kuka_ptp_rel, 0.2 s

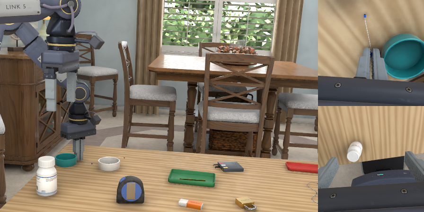R joints -47 42 -2 56 -13 96 45, 437 89 273, 0 0 -100, 0 -100 0, 110. L joints 20 18 -16 109 -17 44 120, 358 431 13, 0 0 -100, -61 -79 0, 3. Torso joints 370. Camera 789 -786 460, -13 97 -20, 99 14 5

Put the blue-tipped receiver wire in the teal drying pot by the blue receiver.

R: PTP_REL {A1 0.00, A2 -0.03, A3 0.00, A4 0.05, A5 0.00, A6 -0.02, A7 0.01}
L: PTP_REL {A1 -0.47, A2 -1.06, A3 0.00, A4 -0.30, A5 -0.06, A6 1.43, A7 0.08}
L: GRIP(4.9)
